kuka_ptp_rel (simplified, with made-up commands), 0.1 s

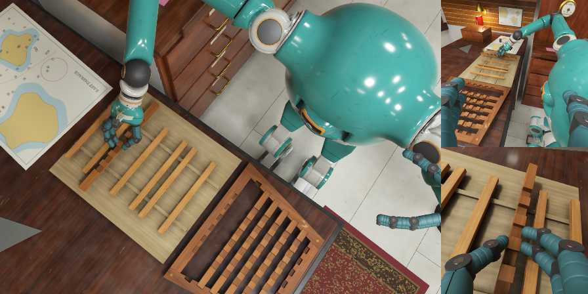R joints 80 112 -71 121 -113 31 -60, 535 -410 834, 63 9 -77, 32 -93 16, 14, tips 0 -16 145, 12 18 147, -12 13 147. L joints 49 66 55 136 -42 87 -84, 268 204 1128, 19 -91 -38, -98 -21 3, 126, tips 0 75 145, 12 -74 147, -12 -74 147. Torso joints 359. Base. Camera 601 21 1836, -23 -19 -95, -64 77 0

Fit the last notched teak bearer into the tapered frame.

R: PTP_REL {A1 0.87, A2 -0.62, A3 1.50, A4 1.49, A5 -0.49, A6 2.74, A7 1.90}
R: GRIP(0.5)
